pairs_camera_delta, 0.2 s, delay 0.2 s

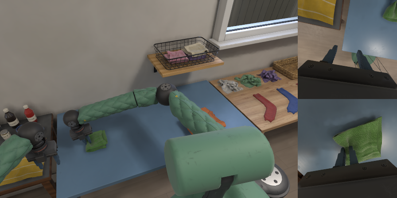R -357 250 1135, 18 72 67, 93 -34 13, 13. L -443 290 868, 1 77 64, 95 -20 23, 61. Base. Camera 1714, -1 -77 -64

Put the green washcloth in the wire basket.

R: position x=+3 y=+2 z=+3 rotation rx=+0.1 ry=+0.0 rz=+0.0 grip=-7 | L: position x=+0 y=+0 z=+0 rotation rx=-0.1 ry=+0.0 rz=+0.0
